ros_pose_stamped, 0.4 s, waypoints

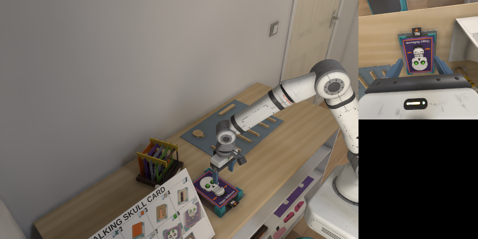R 461 333 152, 1 -1 -100, 3 100 -1, 84. Base. Camera -34 1005 1049, 59 -54 -59, -70 -71 -5
pose: {position: {x: 0.4607, y: 0.3326, z: 0.1516}, orientation: {x: 0.017, y: 1.000, z: -0.003, w: 0.005}}
gripper: {position: 0.0836}
base: {forward: 0.0000, left: 0.0000, turn_left: 0.000}

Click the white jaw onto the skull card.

pose: {position: {x: 0.4599, y: 0.3324, z: 0.1545}, orientation: {x: 0.017, y: 1.000, z: -0.004, w: 0.004}}
gripper: {position: 0.0900}
base: {forward: -0.0001, left: 0.0000, turn_left: 0.000}
